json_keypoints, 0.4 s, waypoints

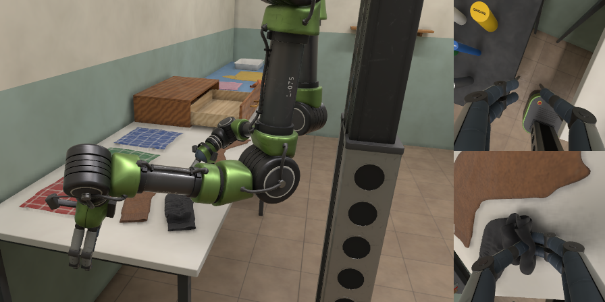R 393 -233 24, 24 36 -90, -49 -76 -43, 2, tips 0 -9 141, 12 11 144, -12 10 144. L 434 373 150, 20 6 -98, 26 -97 0, 34, tips 0 26 145, 12 -25 147, -12 -25 147. Base. Camera 21 938 642, 20 -91 -37, -97 -23 3
{"right": {"points": [364.8, -276.8, 132.2, 398.7, -224.8, 28.9, 387.9, -241.6, 19.2], "thumb": [0.0, -8.8, 140.8], "index": [11.5, 10.7, 143.9], "middle": [-11.5, 10.2, 143.7]}, "left": {"points": [409.2, 366.3, 267.4, 440.5, 347.0, 150.1, 426.5, 399.0, 150.2], "thumb": [0.0, 26.0, 145.4], "index": [11.5, -25.1, 146.7], "middle": [-11.5, -24.6, 146.6]}, "base": [0.0, 0.0, 0.000]}

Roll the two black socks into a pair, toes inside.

{"right": {"points": [373.8, -262.7, 141.6, 400.5, -221.6, 31.6, 390.3, -237.5, 25.0], "thumb": [0.0, 12.1, 129.9], "index": [11.5, -7.6, 135.0], "middle": [-11.5, -9.0, 135.0]}, "left": {"points": [409.2, 366.5, 267.3, 440.5, 347.0, 150.0, 426.5, 399.2, 150.0], "thumb": [0.0, 25.9, 145.5], "index": [11.5, -24.9, 146.8], "middle": [-11.5, -24.9, 146.7]}, "base": [0.0, -0.1, 0.000]}
